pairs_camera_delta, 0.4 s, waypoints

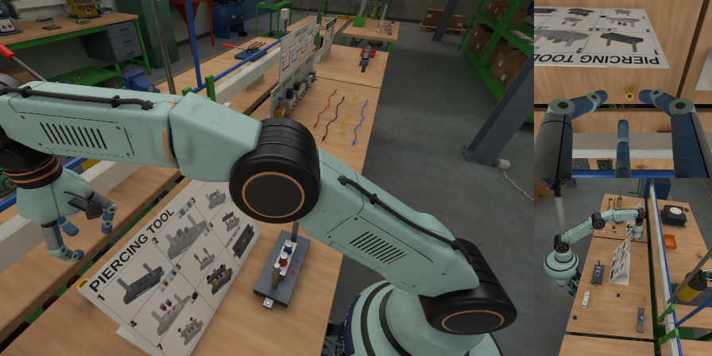R -340 109 469, -4 75 66, -80 37 -47, 52, tips 0 -34 147, 30 17 147, -29 17 147. Base. Camera 704, 4 -75 -66

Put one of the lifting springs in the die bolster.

position x=+0 y=+0 z=+0 thumb thumb_x=+0 thumb_y=+1 thumb_z=+0 index index_x=+0 index_y=+1 index_z=-1 middle middle_x=+0 middle_y=+0 middle_z=+0 | base forward=-1 left=+55 turn_left=+0.1
